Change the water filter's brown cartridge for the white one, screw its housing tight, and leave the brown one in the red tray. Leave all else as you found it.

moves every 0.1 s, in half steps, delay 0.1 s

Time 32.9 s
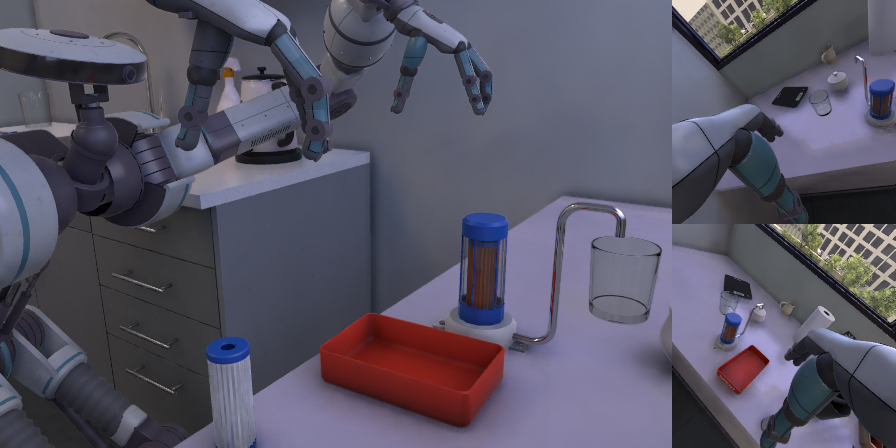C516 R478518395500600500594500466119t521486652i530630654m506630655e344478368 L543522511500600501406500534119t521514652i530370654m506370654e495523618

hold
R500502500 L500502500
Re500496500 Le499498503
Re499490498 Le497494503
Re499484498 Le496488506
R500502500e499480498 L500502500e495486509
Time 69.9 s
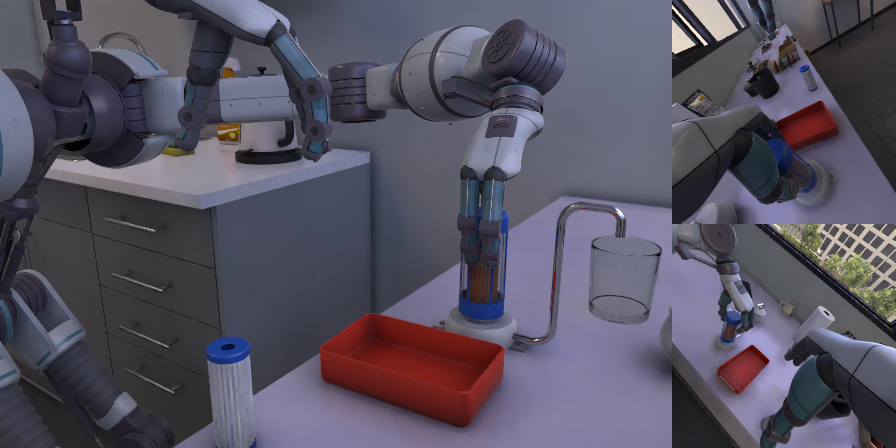C516 R478518395500600500594500466119t521486652i530630654m506630655e344451366 L545558428500600500540500592052t522480653i530407654m506407654e510519549

L500500500500492500500t500502500i500499500m500504500
L500500500500476500500i500499500m500504500
L501498502500456500500m500504500e502476542
L501498502500436500500t500496500i500502500m500501500
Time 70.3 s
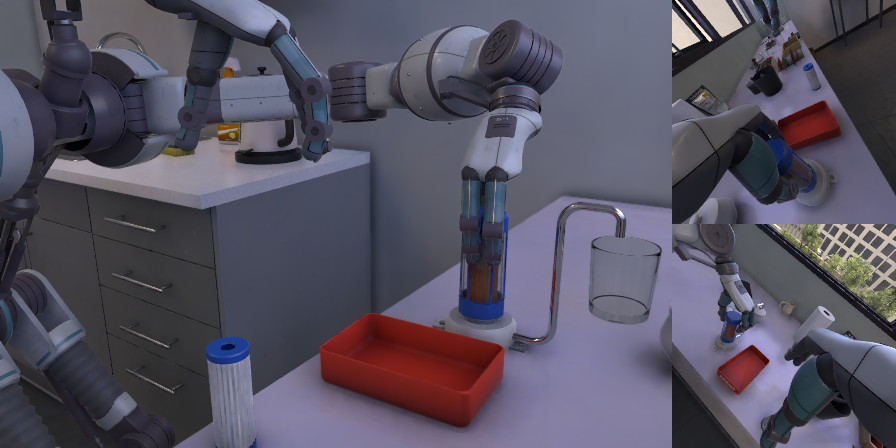C516 R478518395500600500594500466119t521486652i530630654m506630655e344451366 L545558428500600500533500594051t521481653i530407655m506411654e511519551

L501496502500424500500t501481497i500511498m500505498
L496500502498424501500t502468493i500519496m500509497e496444543
L497498499497428499500t504464490i500523494m501512496
L497498499499430498500m501512496
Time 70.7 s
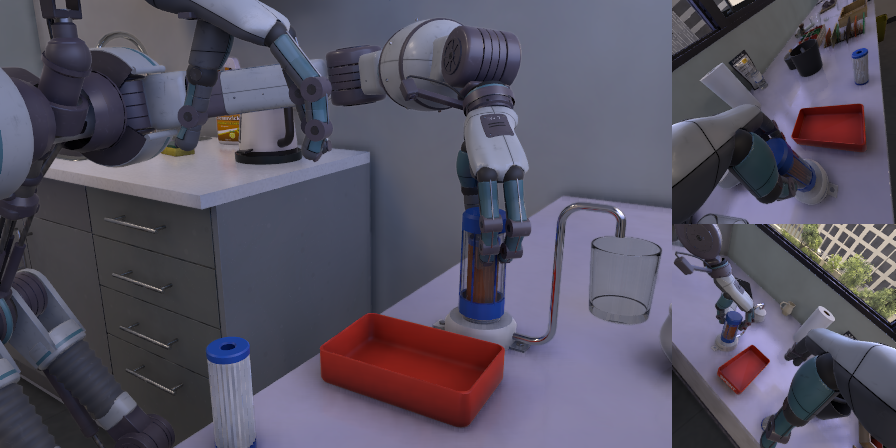C516 R478518396500600500594500466119t521486652i530630654m506630655e344451366 L545558428499600501484499599045t520477653i530410654m505412654e510510561

L497498499500428500500t505464490i499525494m501515496e488438498
L497498497500426500500
L497500497500424500500e487444469
L497500497502418499500
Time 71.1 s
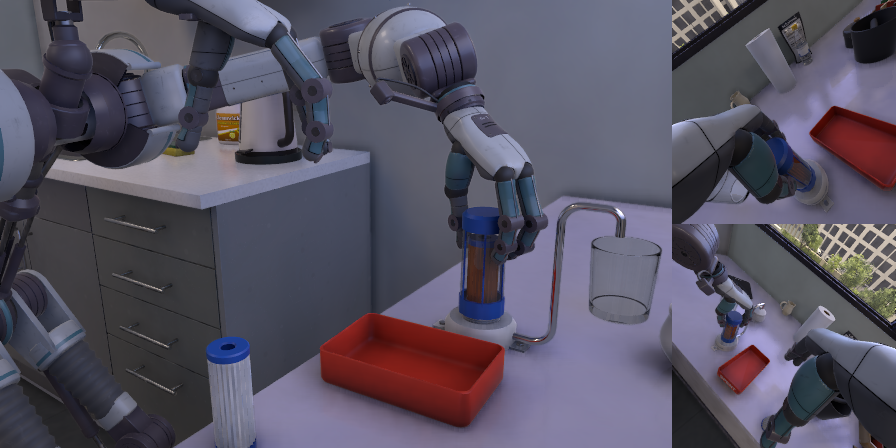C516 R478519395500600500594500466119t521486652i530630654m506630655e344452366 L546558428499600500432500573044t520476653i531410655m506412654e507495560

L497500497502410499500e484452435
L497500497502400499500
L497500497503394501500e479468394
L496500495503392501500
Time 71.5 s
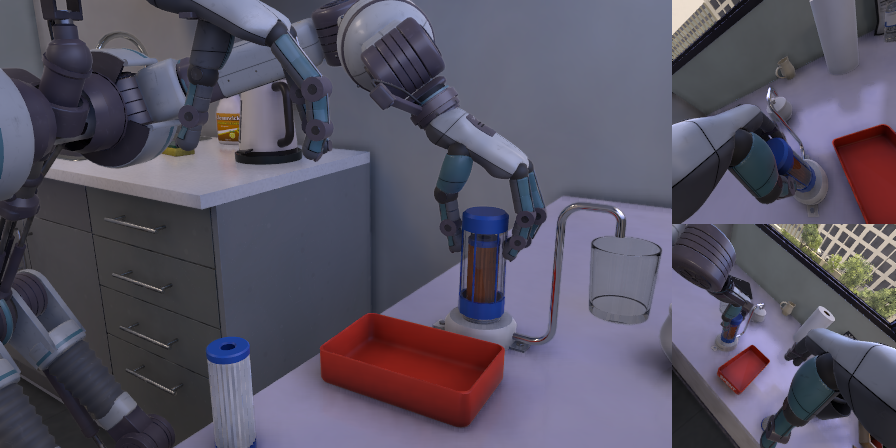C516 R478518396500600500594500466119t521486652i530630654m506630655e344451366 L546558429499600499403500525044t520476653i531410655m506413654e505489550

L496500495504390500500t506463489e471492376
L498498494504390500500
L498498494503390501500e468520375
L498498496503390501500
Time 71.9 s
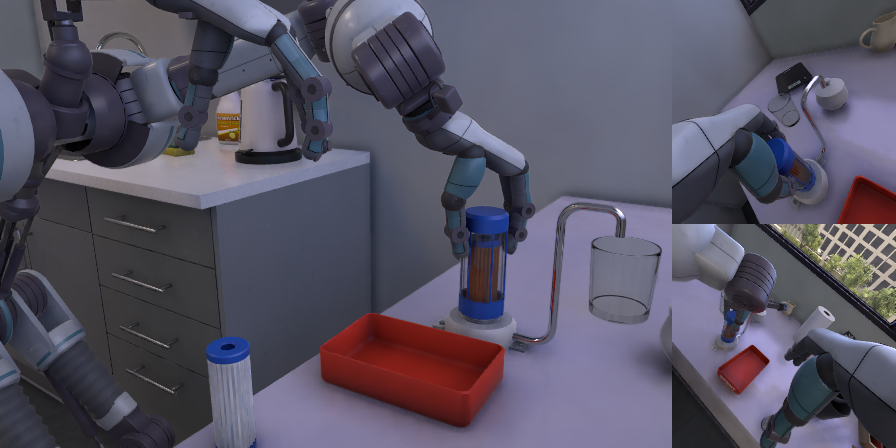C516 R478518396500600499594500466119t521486652i530630654m506630655e344451366 L546557429500600499413500450044t520476653i531411655m506413654e500487527

L498496496503396501500
L498496496503414501500e468530410
L498496496501438502500e464498428
L498496496500466500500
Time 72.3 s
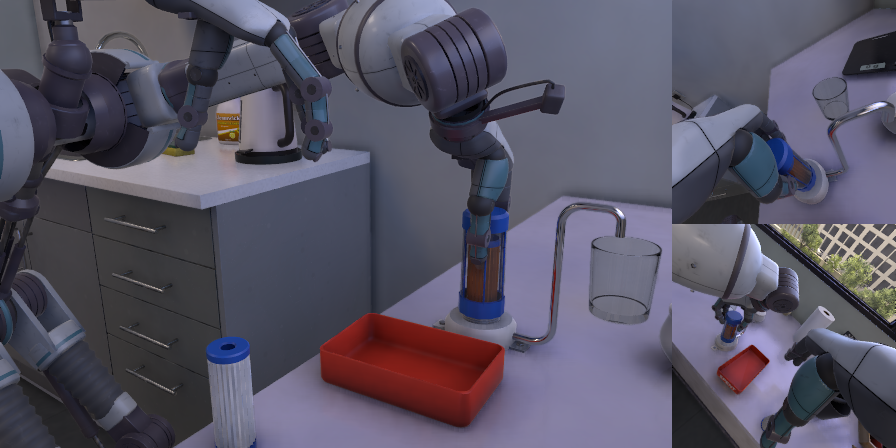C516 R478518395500600500594500466119t521486652i530630654m506630655e344451366 L545557429500600500467500405044t521476653i531410655m506413655e494494507

hold
hold
L501500497498502501500t505467492i498523494m501513496
L501504497t502485497i499510498m500506498
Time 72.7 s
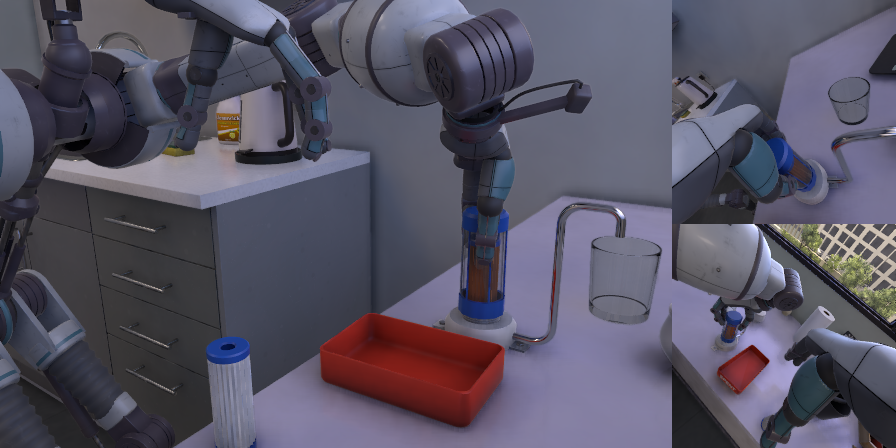C516 R478518395500600500594500466119t521486652i530630654m506630655e344451366 L545557429500600501482501402044t521476653i531410655m506413655e491493502

L501504497498502501500t500500499i501500500m500500501
Lt500501500i501499500m500499500
L500504496
L500504496501504502500i500499500m500499500
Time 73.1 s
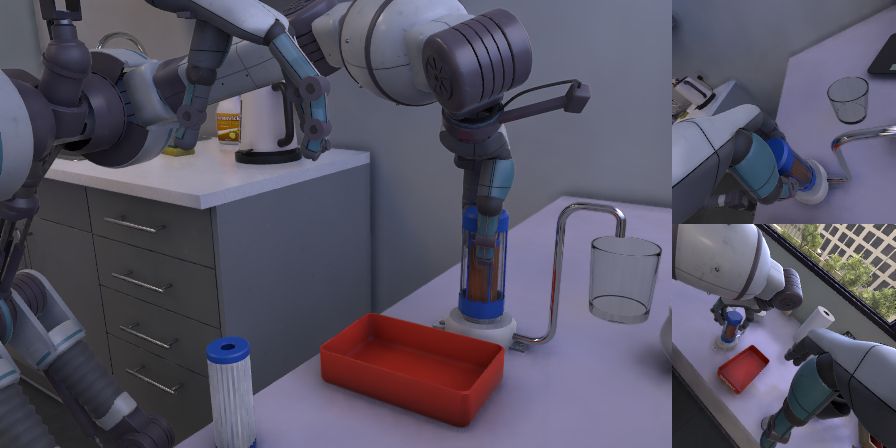C516 R478518395500600500594500466119t521486652i530630654m506630655e344451366 L545557429500600500481500402048t521478653i531408655m505411655e492493503

L499504498501524502500t500501500i500499500m500498500e514506523
L499502498500550500500t500504500i500495500m501493500
L502502499497578499500t500506500i499492500m501489500
L500496500497596499500t500508500i499489499m501488499
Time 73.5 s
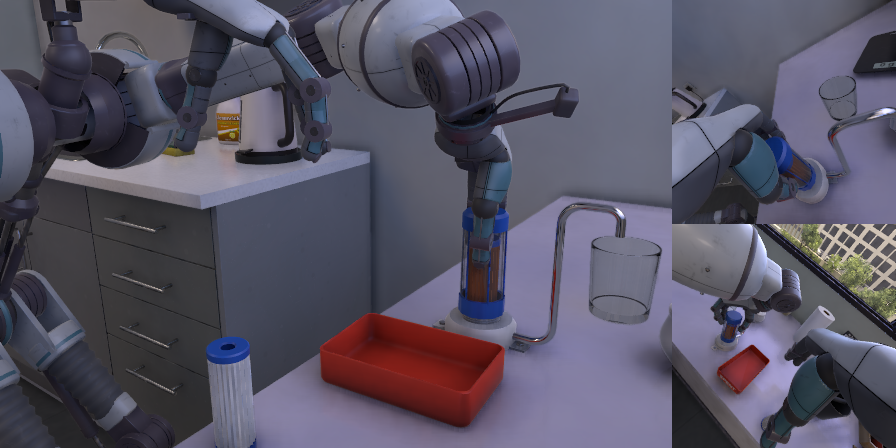C516 R478519395500600500594500466119t521486652i530630654m506630655e344452366 L545558428500600501464501407052t521479653i531405655m505408655e494493507

L496498502498606501500t500507500
L496498502498608501500i500497500m500496500
L500498500498608501500
L500500500498608501500
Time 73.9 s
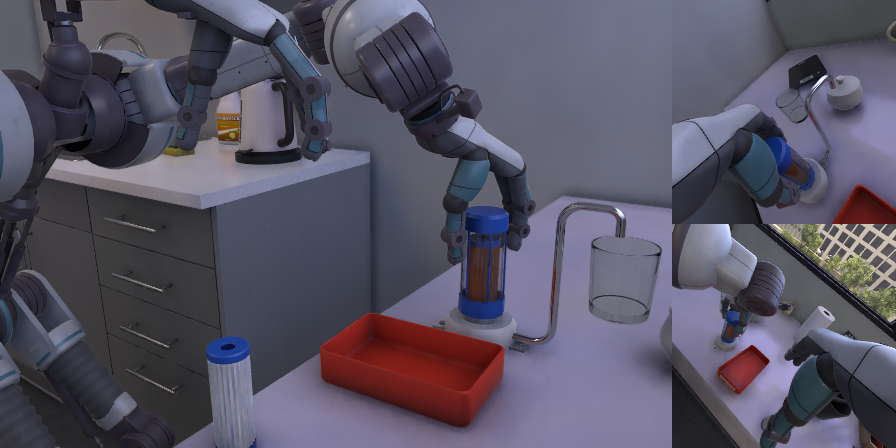C516 R478518395500600500594500466119t521486652i530630654m506630655e344452366 L545557428500600501412500453072t521488653i530395654m506396654e500487527

L500500500498608501500e525512615
L499500503498606501500
L499498503496602500500e519534600
L501502502496594502500
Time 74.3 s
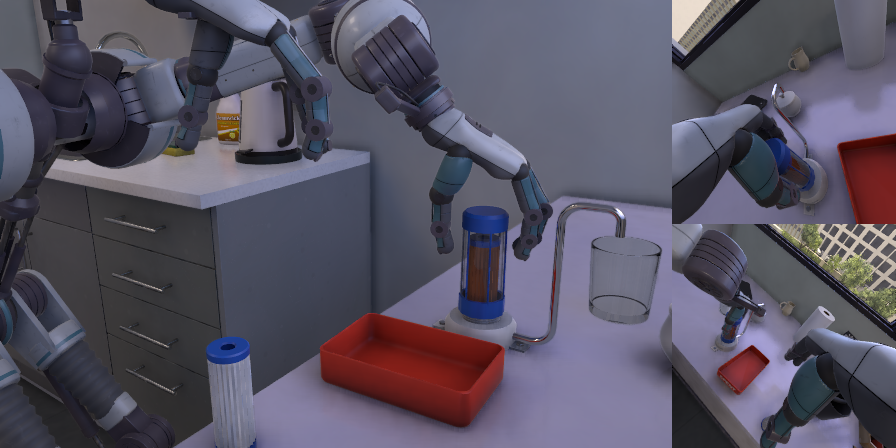C516 R478518395500600500594500466119t521486652i530630654m506630655e344451366 L545557428500600502404500528073t521488653i530395655m506395655e505489549

L504500500496586502500e512542562
L504500500496578502500
L504500500496572502500
L503502501498568501500t500497500i500502500m500502500
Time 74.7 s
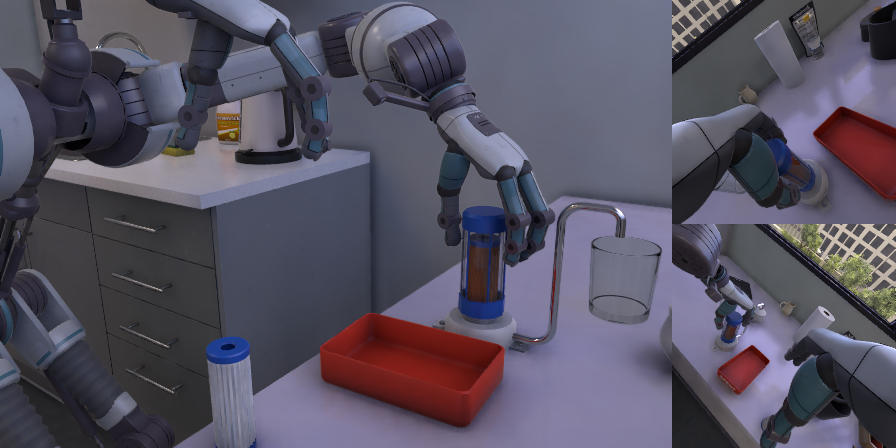C516 R478518395500600500594500466119t521486652i530630654m506630655e344451366 L545557428501600501439500579073t521488653i530395655m506395655e508497562

L503502501498566501500t500493500i500505500m500505500
L503502501499566503500e508554488
L502502499499558503500i500505500m500505500
L501500497501544502500t500496500i500505500m500505500
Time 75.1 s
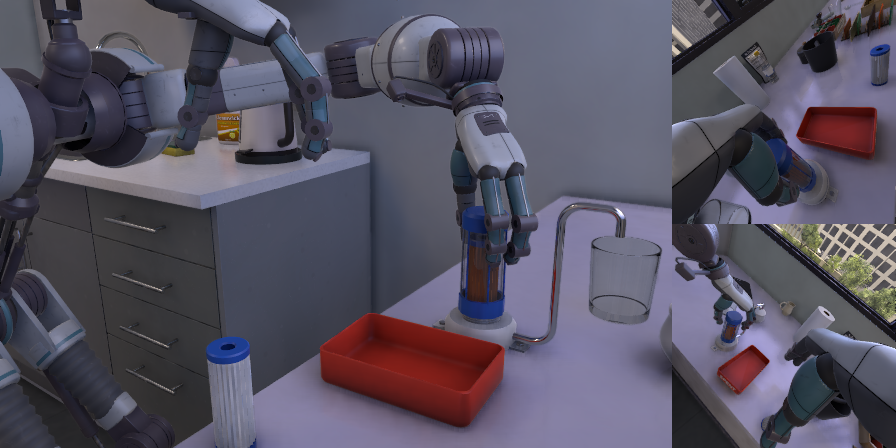C516 R478518395500600500594500466119t521486652i530630654m506630655e344451366 L545557428501600500483500599063t521483653i530400655m506399655e510509562

L501498497500524500500i500505500m500505500
Lt500497500i500505500m500505500
Lt500501500i500505500m500505500
L498500501501500502500t500502500i500505500m499505500
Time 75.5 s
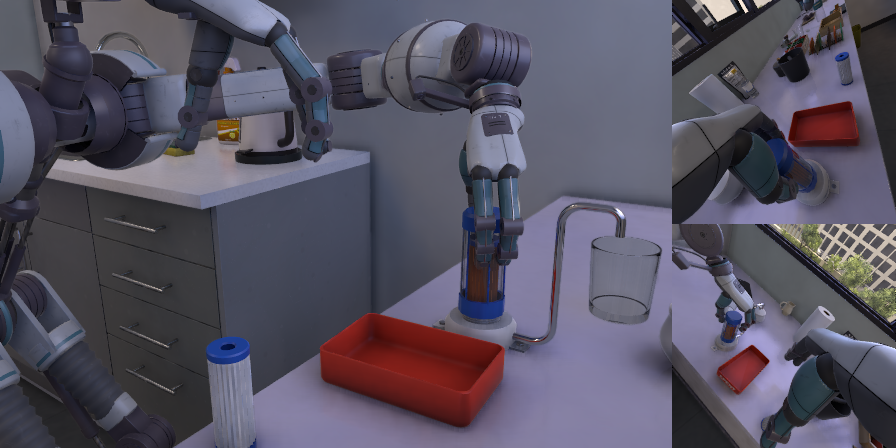C516 R478518395500600500594500466119t521486652i530630654m506630655e344452366 L545557428501600500504500600054t521480653i530406655m506405655e511514559

Li500505500m499505500
Li499500500m500505500
Li500499500m500505500
L501500502500492500500t501494499i500504499m500502499
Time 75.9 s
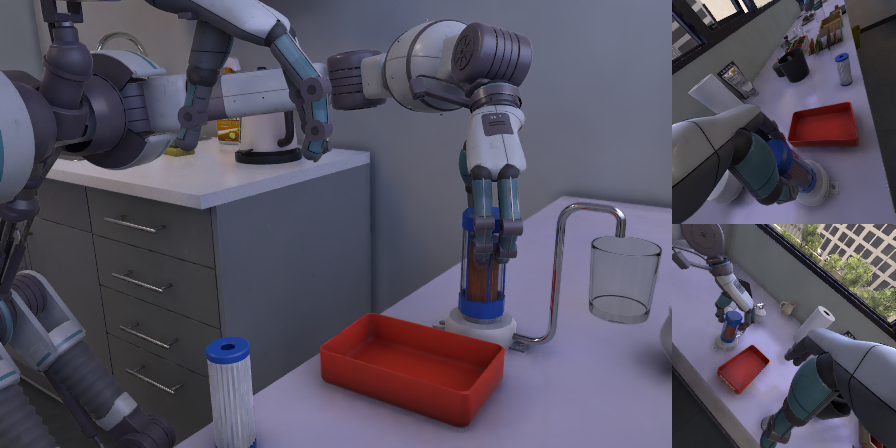C516 R478518395500600500594500466119t521486652i530630654m506630655e344452366 L545557428500600500505500600051t521482653i530409655m506411655e511514559

L501500502500478500500t502479497i500514497m500506498
L501500502500460500500t503467493i500522495m501510496e496462521
L501498502500444500500t503463491i500525494m501513496
L498498501500434500500t503463491i499526493m501514496
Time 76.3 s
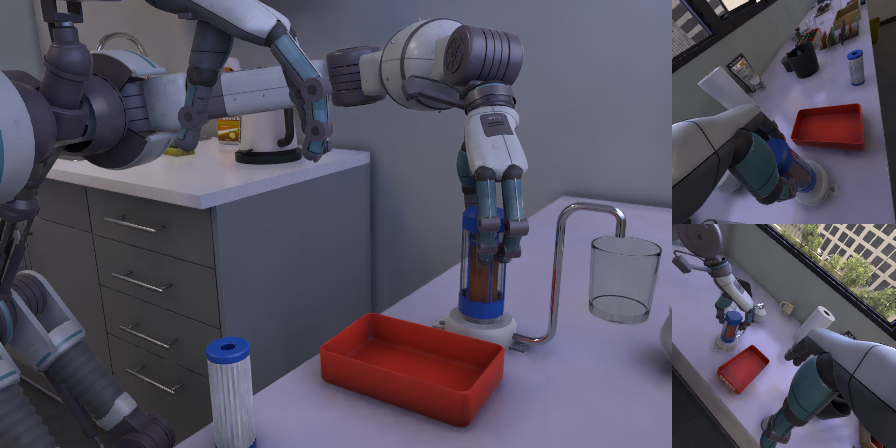C516 R478518395500600500594500466119t521486652i530630654m506630655e344452366 L545558428500600500490500599046t521478653i530411654m506412654e510510561

L498498501500430500500
L498498501500430500500t505463490
L498500501500428500500e487442484
L496500500500422500500
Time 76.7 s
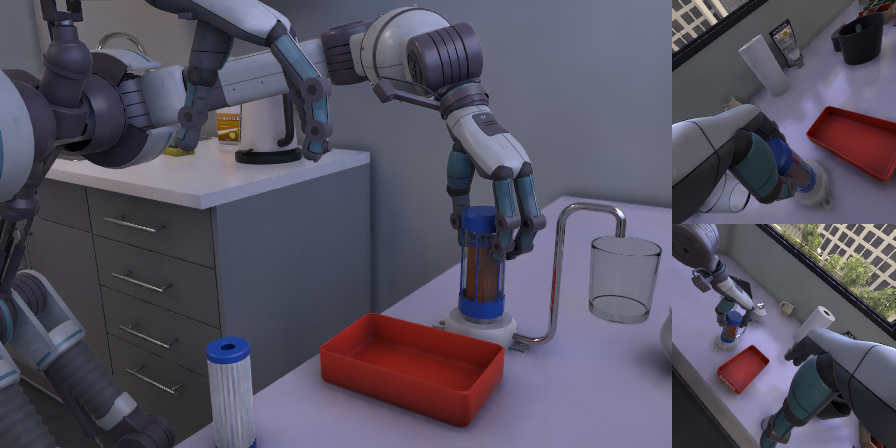C516 R478518395500600500594500466119t521486652i530630654m506630655e344451366 L546557428499600500444499583045t519477653i530411655m506412654e508499562

L496500500502414499500e484444444
L496500500502406499500
L495500498502400499500e481464406
L497500497503394501500e477472391
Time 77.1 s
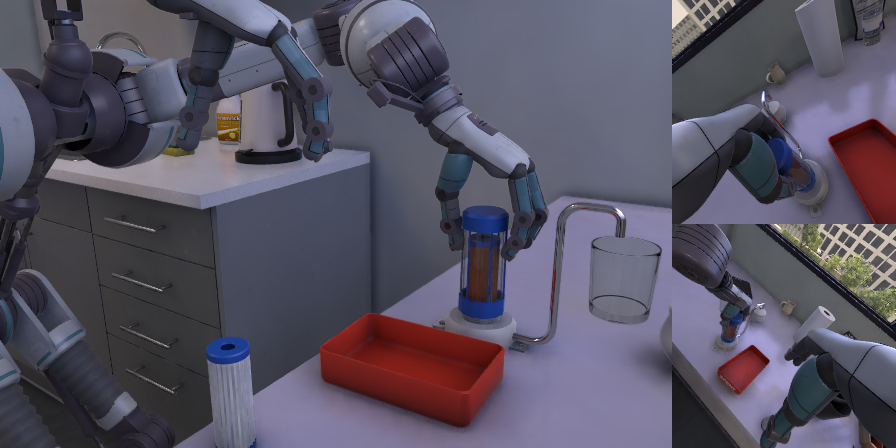C516 R478518395500600500594500466119t521486652i530630654m506630655e344451366 L546557428499600499407500537045t520477653i530411655m506412655e505489553

L497500497503392501500
L497500497504392500500e473500379
L497498497504392500500
L497498497503392501500e470524383
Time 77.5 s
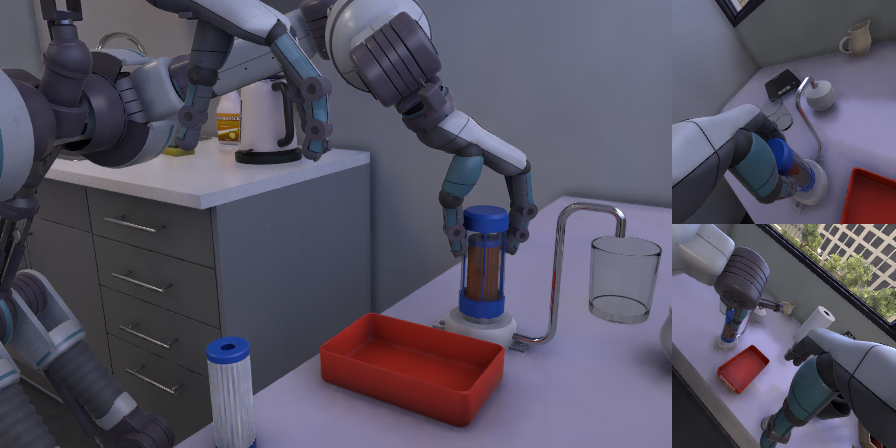C516 R478518396500600499594500466119t521486652i530630654m506630655e344451366 L546557429500600499407499463045t520477653i530411655m506412654e501486531

L497496497503392501500
L496496495503400501500
L497498497503418501500e468530416
L500500500501444502500e467498440
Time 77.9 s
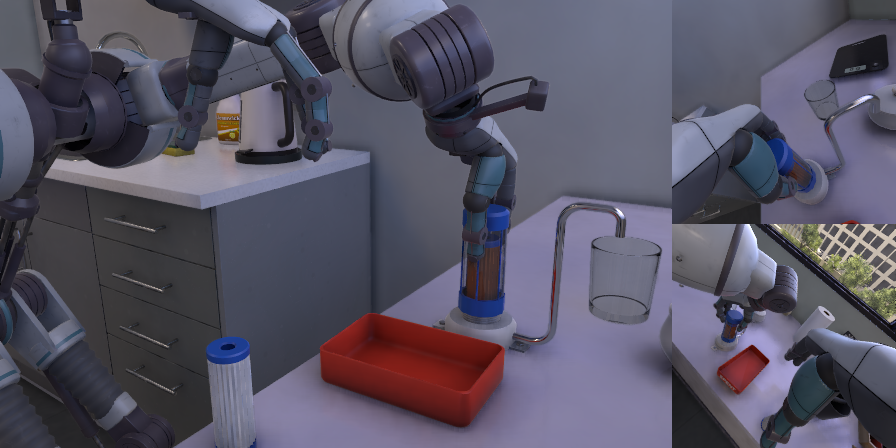C516 R478518395500600499594500466119t521486652i530630654m506630655e344451366 L545556428500600500464500407045t521477653i530411655m506413654e494494506

L500498500500474500500t505463490
hold
hold
hold
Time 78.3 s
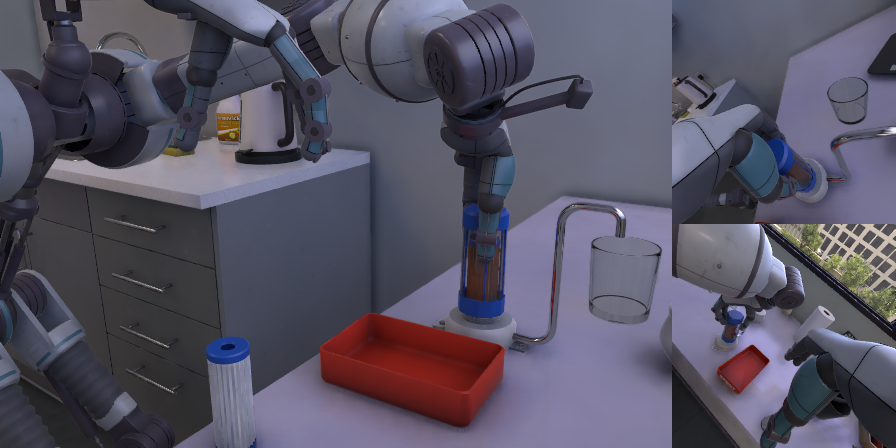C516 R478518395500600500594500466119t521486652i530630654m506630655e344451366 L545556428500600500481500402045t522478653i530411655m506413654e491492502

hold
Rt500501500i500499500m500499500 L501484502
R500498500t500504501i500496501m500495500 L500462504e492472497
R503484503500494500500t500507501i500493501m500492500 L500436504e482452492
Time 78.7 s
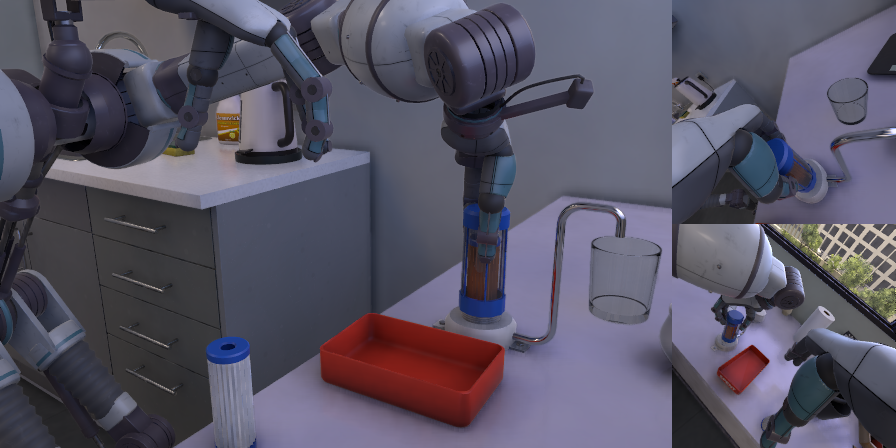C516 R478518395500600500594500466119t521487652i530629654m506630654e344451366 L545555428500600500481500402045t522478653i530411655m506413654e491492502

R514470507500488500500t500510501i500491501m500490500 L499422503e472442490
R535466518500478500500t500511500i500490500m500490500 L499412503e465436484
R562472531500472500500t500511500i500490500m500489500 L501412502e460438482
R583484540500468500500t500510500i500490500m500489500 L506410504e459442478
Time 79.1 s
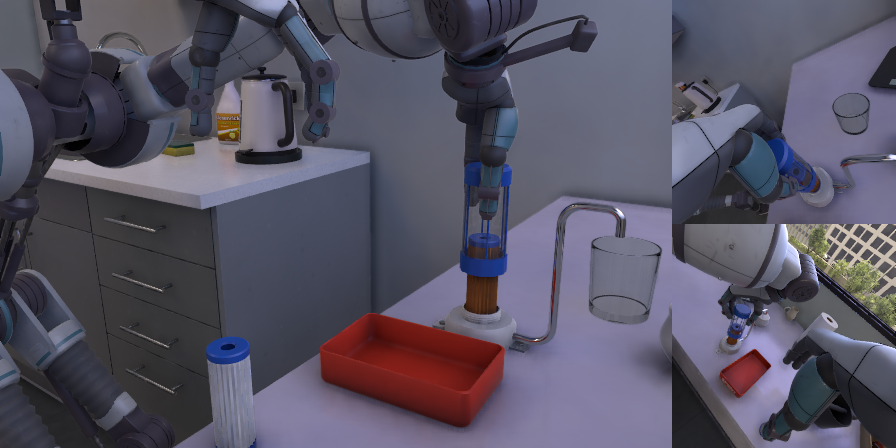C516 R481514397500600499597500474099t522498653i530618655m506619654e347451366 L545540429500600500481500402045t522478653i530411655m506413654e486481500

R592498545502464499500t500510500i500490500m500489500 L514414514e461448484
R593510544502462499500t500511500i500490500m500490500 L534422536e478458500
R591518543502462499500t500511500i500490500m500490500 L552438559e499472524
R592528545501464497500t500503500i500499500m500498500 L563456576
